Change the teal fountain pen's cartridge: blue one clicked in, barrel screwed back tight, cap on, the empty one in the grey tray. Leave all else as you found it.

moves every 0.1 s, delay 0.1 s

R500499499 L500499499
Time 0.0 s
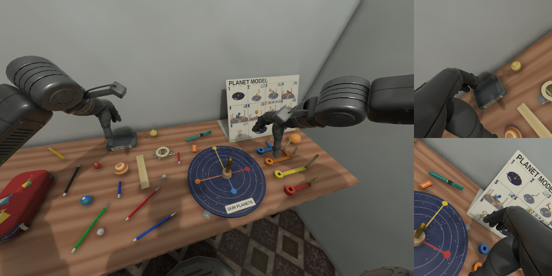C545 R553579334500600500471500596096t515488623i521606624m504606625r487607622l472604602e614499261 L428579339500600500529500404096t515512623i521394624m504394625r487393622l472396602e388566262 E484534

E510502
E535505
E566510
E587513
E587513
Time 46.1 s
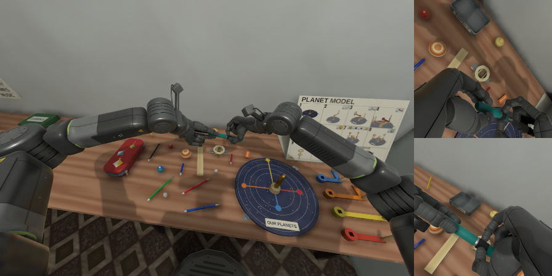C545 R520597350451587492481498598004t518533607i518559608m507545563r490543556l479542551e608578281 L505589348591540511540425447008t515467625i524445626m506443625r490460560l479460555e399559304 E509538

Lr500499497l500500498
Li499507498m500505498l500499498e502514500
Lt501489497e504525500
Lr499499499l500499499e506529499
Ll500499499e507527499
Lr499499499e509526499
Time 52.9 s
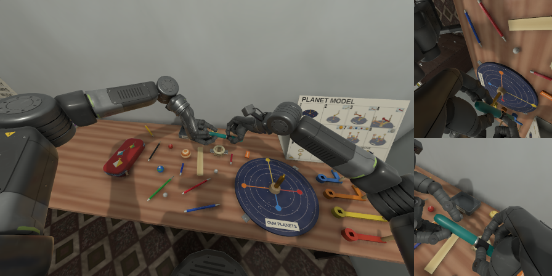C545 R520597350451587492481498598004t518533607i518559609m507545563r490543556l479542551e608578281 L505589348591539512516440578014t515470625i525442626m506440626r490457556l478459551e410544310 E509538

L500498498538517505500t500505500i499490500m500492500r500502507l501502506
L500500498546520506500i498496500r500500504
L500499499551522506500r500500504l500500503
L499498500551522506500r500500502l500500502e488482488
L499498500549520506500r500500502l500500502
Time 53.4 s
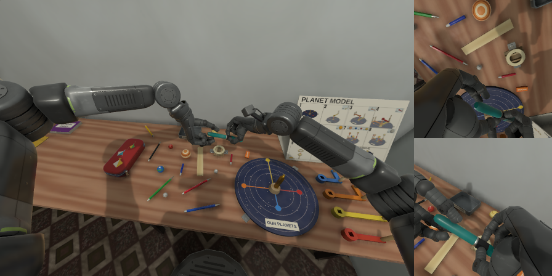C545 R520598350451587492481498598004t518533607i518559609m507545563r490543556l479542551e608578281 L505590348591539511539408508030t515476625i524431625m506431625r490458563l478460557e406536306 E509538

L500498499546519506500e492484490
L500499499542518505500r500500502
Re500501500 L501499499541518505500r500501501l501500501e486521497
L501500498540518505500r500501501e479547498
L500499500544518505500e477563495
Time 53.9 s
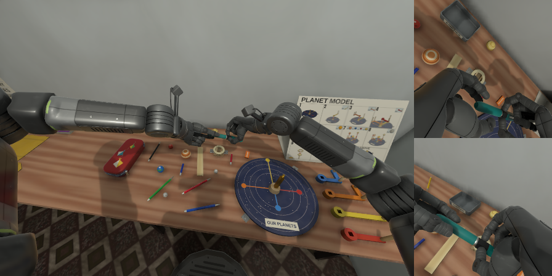C545 R520598350450587492481498598004t518533607i518559609m507545563r490543556l479542551e607578281 L505590348591540510535438430030t515476625i523431625m506431625r490459565l479461559e400534302 E509538

L499497501548520505500e477569488
L499498500549520505500e480570482
L498498501549520504500e484563478
L499498501547519504500
L499499500545518504500
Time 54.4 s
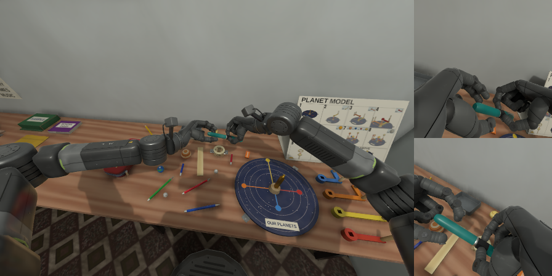C545 R520598350451587492481498598004t518533607i518559609m507545563r490543556l479542551e608578281 L506589348591539511505514401030t515476625i523431625m506431625r490459566l479461560e390566295 E509538

L500500499541517504500
L500501499535515504500
L501501500529512504500
L500501501526510503500
L499501501528511503500e533558481
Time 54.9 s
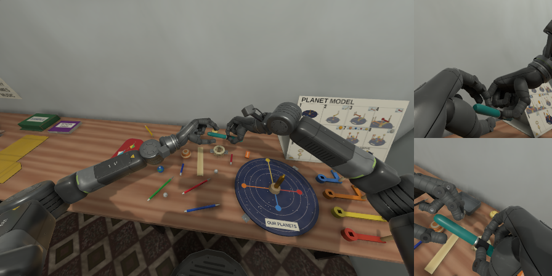C545 R520598350451587492481498598004t518533607i518559609m507545563r490543556l479542551e608578281 L506589347591540511478569431030t515476625i523431625m506431625r490459566l479461560e391592285 E509538

L499500501535515504500
L499498500543519504500e542532503
L500498500548521505500
L500498499552522505500
R500499499500499500500 L501498498553523506500
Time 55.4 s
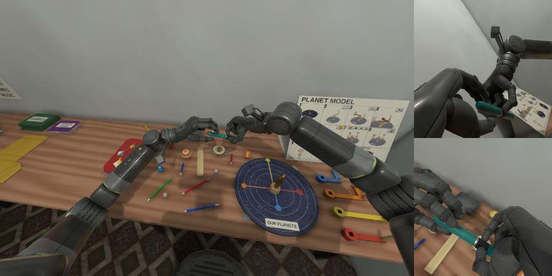C545 R520597350451587493481498598004t518533607i518559609m507545563r490543556l479542551e608578281 L505590348591540512460592500030t515476625i523431625m506431625r490459566l479461560e409612282 E509538

L500498498552523507500
L500498498552523507500
L500498498552524507500
L500499498552523507500
L500499499552523507500
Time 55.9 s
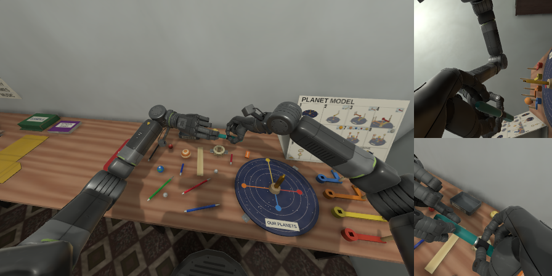C545 R520597350451587492480498598004t518533607i518559609m507545563r490543556l479542551e607578281 L505589348591539512470544585030t515476625i523431625m506431625r490459566l479461560e421601299 E509538

L500499499552523507500
L500498499552523507500
L500498499552522506500e501481510
L500498498551522506500
L500499499551522506500
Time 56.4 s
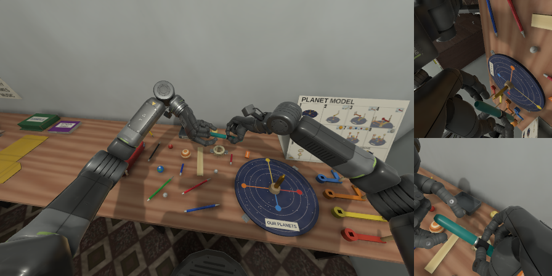C545 R520598350451587492480498598004t518533607i518559609m507545563r490543556l479542551e607578281 L505589348591539512508455589030t515476625i523431625m506431625r490459566l479461560e424588308 E509538

L499499499552523507500
R500499499 L499499499551522507500
L500498499551522506500
L500498499551522506500
L500499499550522506500
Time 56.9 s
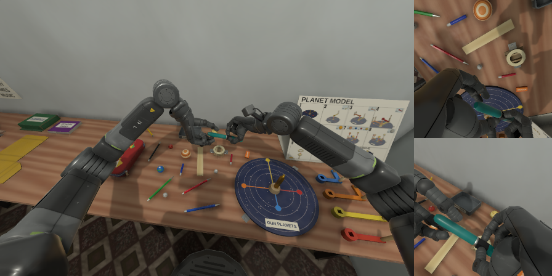C545 R520598350451587492480498598004t518533607i518559609m507545563r490543556l479542551e607578281 L505589348591539512539408509030t515476625i523431625m506431625r490459566l479461560e416584307 E509538

L500499499543519505500
L500499499534515504500
R500499499 L500498499520508502500
hold
L500499499
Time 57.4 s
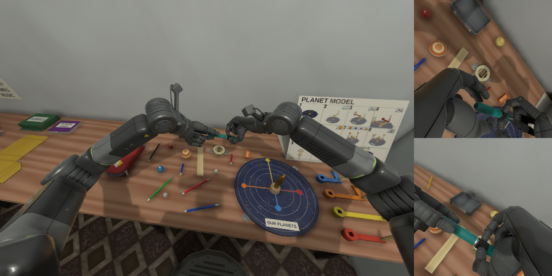C545 R520598350451587492480498598004t518533607i518559609m507545563r490543556l479542551e608578281 L505589348591539511539425447030t515476625i523431625m506431625r490459566l479461560e407585302 E509538

hold
hold
L499501499500500496500t500498500m500501500
L498504499501500493500t501493499i500502500m500503499r500500499l500500499
Lt500497500i500501500m500502500r500500501l500501500
L499500498500500498500t500495500i500504500m500505500
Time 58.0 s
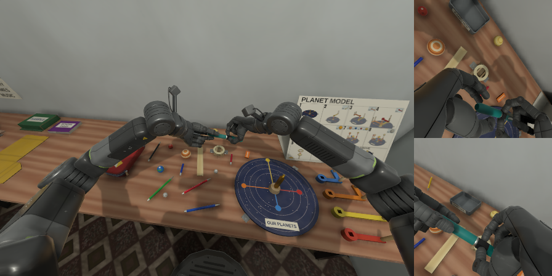C545 R520598350451587492480498598004t518533607i518559609m507545563r490543556l479542551e608578281 L505591348593534512535423447026t515472624i523431625m506432625r490459565l479461559e404588299 E509538

Lt500496500i500504500r500500501l500500501
Lm500505500
Lt500495500i500504500m500505500
Lt500501500i500504500m500505500
Li500504500m500505500
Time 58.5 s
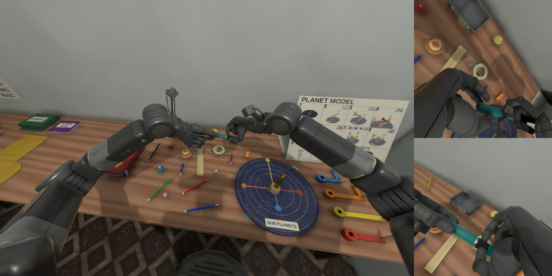C545 R520598350451587492480498598004t518533607i518559609m507545563r490543556l479542551e607578281 L505590348594533512534422447017t515469625i523436625m506438625r490460566l479461560e404588299 E509538

Li500504500m500505500
Li500504500m500505500
Li500504500m500505500
Li500504500m500505500
Li500504500m500501500
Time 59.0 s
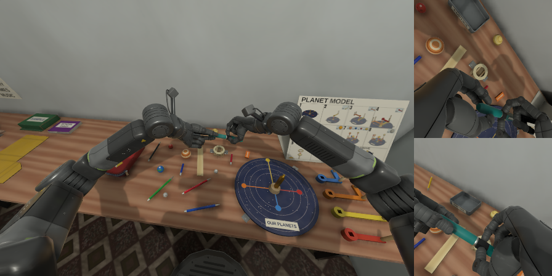C545 R520598350451587492480498598004t518533607i518559609m507545563r490543556l479542551e608578281 L505590348594533512534422447012t515471625i523442625m506445626r490460566l479461560e404588299 E509538

Li500505500
L501499499i500505500
Lt500494499i500501500m500504499r500500499l500500499
Lt501489497i499502498m500506498r500500497l500500498
Lt501487497i499503498l501500497
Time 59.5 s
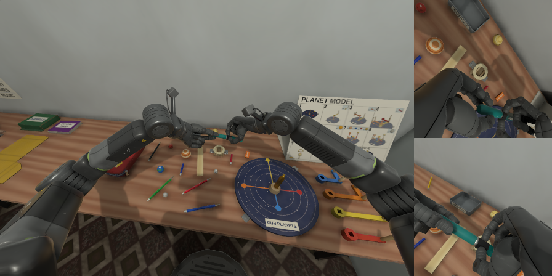C545 R520598350451587492480498598004t518533607i518559609m507545563r490543556l479542551e608578281 L505591348594533512534422447010t515471625i524446626m506447626r490459566l479461560e404588299 E509538

L500499499t501490498i499503498r500500497
Lm499504498r500500497l501499497
Lr500500497
Lr500500497l500500498
Li499504499r500500497l500500498
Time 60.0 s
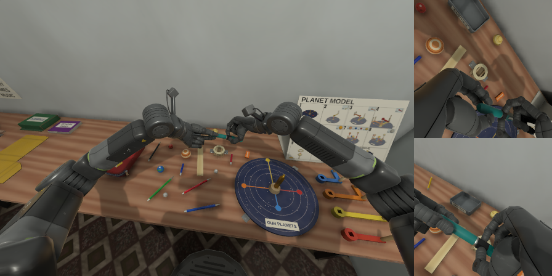C545 R520598350451587492480498598004t518533607i518559609m507545563r490543556l479542551e608578281 L505591348594533512534422447008t515469625i524445625m506448626r490460562l479460556e404588299 E509538

hold
L500499499493498499500t500492498r500499497l500499498
L500499499481493497500
L501499500468488496500e518499512
L501499499457485495500i499505498r499499499l500499499
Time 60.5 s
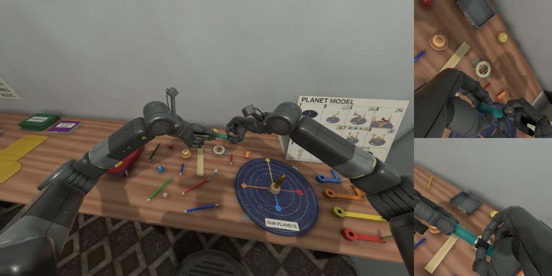C545 R520598350451587492480498598004t518533607i518559609m507545563r490543556l479542551e608578281 L505591348594533512535414463008t515469625i524445626m506448626r490459558l478459553e408588301 E509538

L501499499450483494500
L501498499448482494500t501490497m500505497r500499499l500499499
L500499499448482494500t501489497i499505498r500499499
L500499499448482494500t501488496m500506497
L500499499447482494500i498506498l500500499
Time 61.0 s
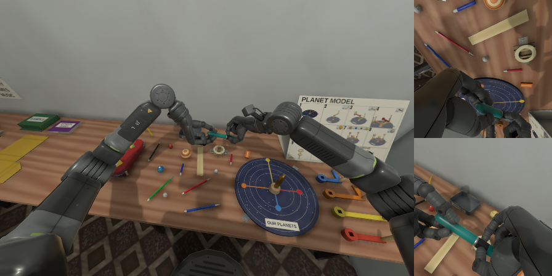C545 R520598350451587492481498598004t518533607i518559609m507545563r490543556l479542551e607578281 L505590348594533512525414544007t515469624i524445625m506448625r490458557l478458552e416587306 E509538

L500499499448482494500t501489497
L500500499448481494500
L500500500448481494500
L500500500448481493500
L500500500448481493500e501527484
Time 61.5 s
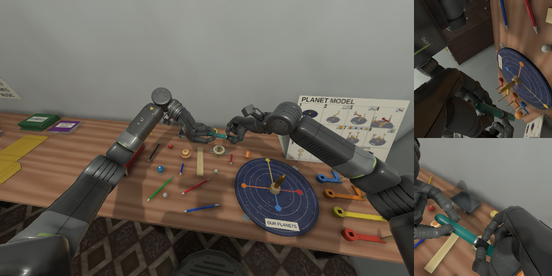C545 R520598350451587492481498598004t518533607i518559609m507545563r490543556l479542551e607578281 L505590347594533511493485599007t515469624i523445625m507448625r490457556l478458551e422592306 E509538

L499501499448481494500
L500500499448481494500
L500500499448481494500
L500500499448481493500
L500501499448481493500
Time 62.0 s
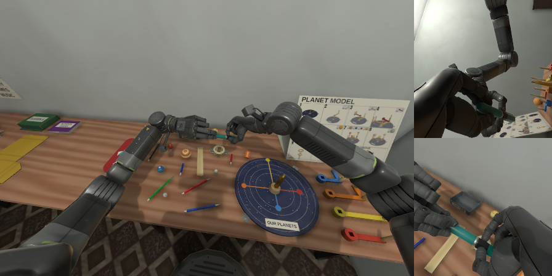C545 R520598350451587492480498598004t518533607i518559609m507545563r490543556l479542551e608578281 L505590348593534511466575557007t516469624i523445625m507448625r490457556l478458551e417608291 E509538

L499501499448481494500
L500500499448481494500
L500500499447481494500
L500500498448481494500
L501499498449482494500
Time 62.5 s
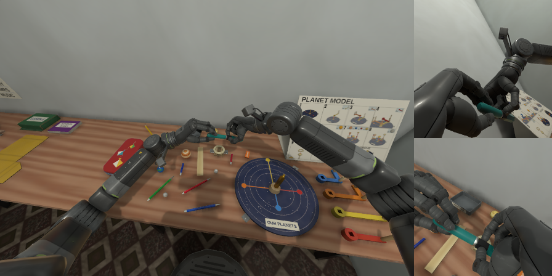C545 R520598350451587492480498598004t518533607i518559609m507545563r490543556l479542551e608578281 L505590348594534511470591473007t516469624i523445625m507448625r490457556l478458551e406612279 E509538

L502498498450482493500
L501499498451482494500
L499500498450482495500
L497501499449481495500
L497501499448482495500t499489497m499505498
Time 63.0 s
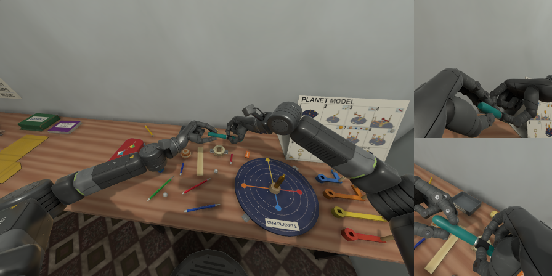C545 R520597350451587492480498598004t518533607i518559609m507545563r490543556l479542551e608578281 L505589348594531511500534406007t516469624i523445625m507448625r490457556l478458551e390587286 E509538

L498500497448483495500e507464522
L499499497451484496500
L499499497458486497500
L500499498468490497500
L500498498483495498500
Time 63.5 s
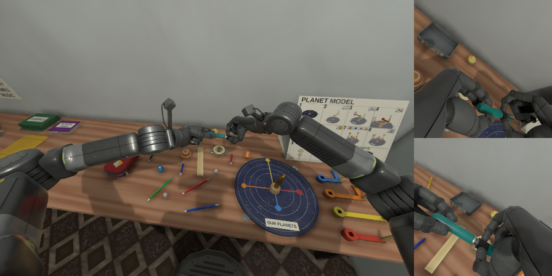C545 R520598350451587492480498598004t518533607i518559609m507545563r490543556l479542551e608578281 L504590348594533512528451417007t515469624i523445625m506448625r490457556l478458551e392571296 E509538

Lt499491498i499505498m500504498
L500499499t499493498m500503498
hold
Li499504498
Lt500492498
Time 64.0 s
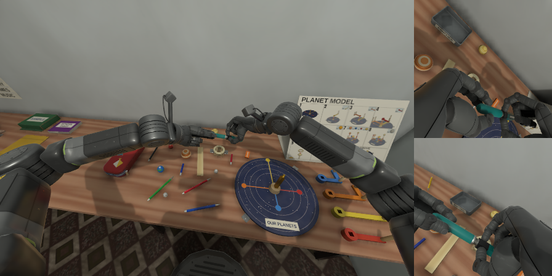C545 R520598350451587492480498598004t518533607i518559609m507545563r490543556l479542551e608578281 L504590348594533511530439427008t515469624i523445625m506448625r490457556l478458551e393570298 E509538

hold
L498498499
L494497498
L490495498
L485493497
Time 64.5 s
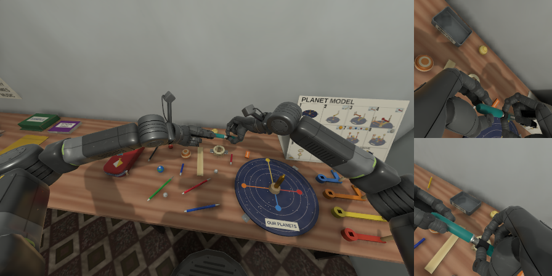C545 R520598350451587492480498598004t518533607i518559609m507545563r490543556l479542551e608578281 L502590348594533511530439427008t515469624i523445625m506448625r490457556l478458551e392570297 E509538

L480491496e484489487
L476491496
L475491496
L477491496
L483492497
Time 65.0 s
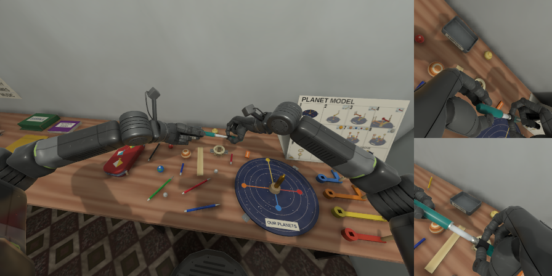C545 R520597350451587492480498598004t518533607i518559609m507545563r490543556l479542551e608578281 L492586346594533512530439427008t515469624i523445625m506448625r490457556l478458551e384565289 E509538

L490495498505502501500
L496497499516506502500
L499499499529510504500
L500499499541514505500
L500499499547516505500t500491498
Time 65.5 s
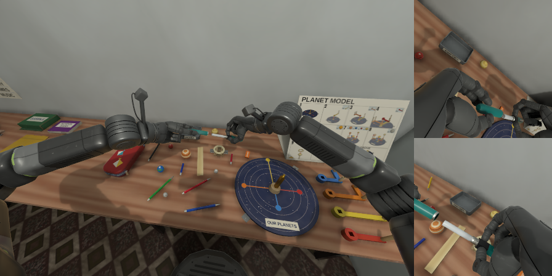C545 R520597350451587492480498598004t518533607i518559609m507545563r490543556l479542551e608578281 L487584346594533511526457414008t515469624i523445625m506448625r490457556l478458551e379565283 E509538

L501498498547516505500t500489497i499505498m500504498
L501498498545516505500t500488497i499506498m500505498
L501499498540514504500
L501501499533512503500
L500500500520506502500
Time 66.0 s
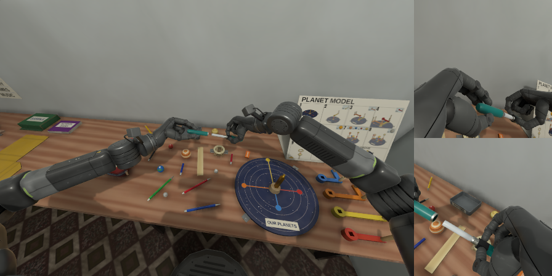C545 R520597350451587492480498598004t518533607i518559609m507545563r490543556l479542551e608578281 L487584345594533511499534406007t515468624i523445625m506448625r490457556l478458551e377578274 E509538

L500499500508502501500
Lt500491497i499505498
L501499499500500499500t500493498m500504498
hold
Li499504499
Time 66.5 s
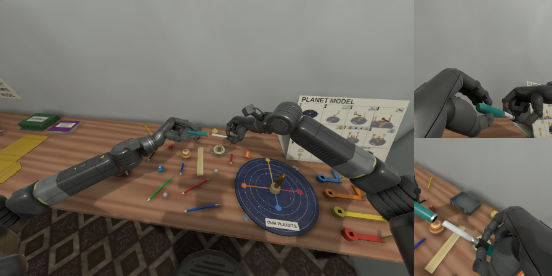C545 R520597350451587492480498598004t518533607i518559609m507545563r490543556l479542551e608578281 L487584346594533511493550414007t515469624i524445625m506448625r490457556l478458551e379585272 E509538

hold
R504500499500501500500 L500498499500500502500
R509501500499501500500 L498497498500500505500
R514502501497502499500 L498498496500500509500
R516502502494505498500 L502501493499499513500
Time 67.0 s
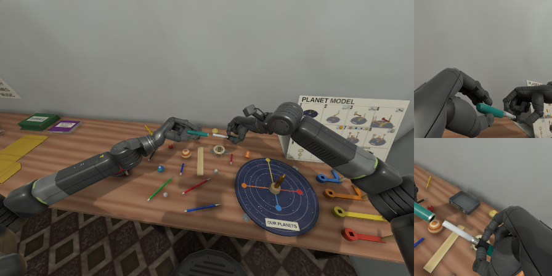C545 R522598350451587492481498598004t518533607i518559609m507545563r490543556l479542551e608578280 L487584345593536511492550414008t515469624i524445625m507448625r490457556l478458551e378583272 E509538

R515501503491507497500 L505505492499499515500
R514501504487509496500 L510509490498499518500
R512501504485510495500 L514513489498499520500t501490498i499505498m499505498e506467520
R510500505485510495500 L517514487498499521500t501491498m499504498e512474523
R511501505485511494500 L519515486498500521500t500492498
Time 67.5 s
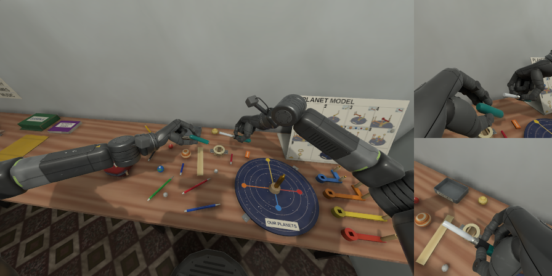C545 R529599352454587482494517598004t518533607i518559609m507545563r490543556l479542551e607575283 L489589342580559512481543412008t515469624i524445625m507448625r490457556l478458551e377563280 E509538

R511500505485511495500 L519514487499500521500
R511500504485511495500 L519514487499500520500
R510501504485510495500e486486513 L519514487498499520500
R510501504486510495500 L520514487498499521500i499504499
R508500503489508496500 L519514487499499521500e537482533
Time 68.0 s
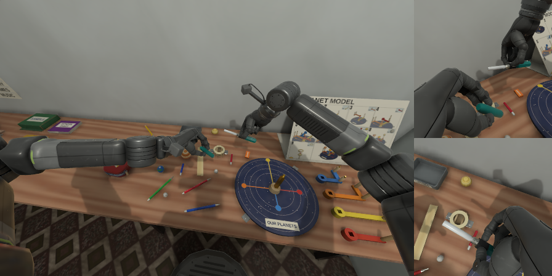C545 R534600354457584467515543589004t518533607i518559609m507545563r490543556l479542551e601568289 L498598335553584510468531410007t515469625i524445625m506448625r490457556l478458551e387555294 E509538

R505499501493505497500 L519514487499500520500e541481531
R503498500496502498500 L519514487498499520500
L520515487498499520500
R501500499500500500500 L520515487499499520500
L519516487499500520500
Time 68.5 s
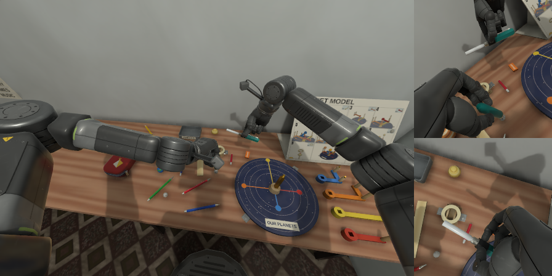C545 R536601355458582460524552582004t518533607i518559609m507545563r490543556l479542551e597565292 L506607329520598507461515409007t515469624i524445626m506448625r490457556l478458551e409546310 E509538

R500499499 L516519489499499518500e551493516
L513523491499499514500e544500511
L508528495499500508500e529510507
L504529497499500503500
L500526499500500501500
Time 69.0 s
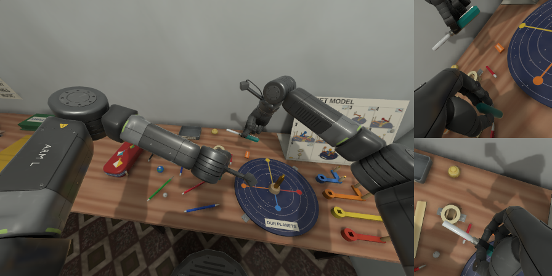C545 R536601355458582461524552582004t518533607i518559609m507545563r490543556l479542551e597565292 L512618325492600505459501409007t515469624i524445626m506448625r490457556l478458551e432545317 E509538

L500517500
L499510499
L500505498
hold
hold
